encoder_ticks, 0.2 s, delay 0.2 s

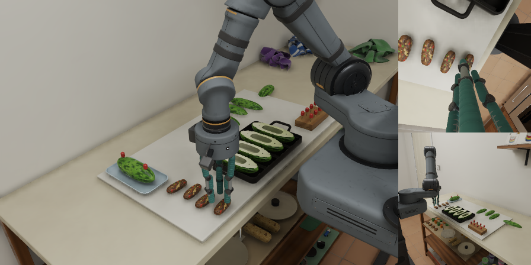R joints 31 -91 31 124 -8 28 75, 350 181 58, 0 0 -100, -38 -92 0, 30. Torso joints 806. Base. Camera -132 727 671, 61 -61 -51, -73 -68 -6
2406,1014,2403,3464,1960,2371,2904,30,806,0,0,2048

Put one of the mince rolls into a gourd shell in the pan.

2415,1004,2442,3468,1971,2321,2919,48,806,0,0,2048
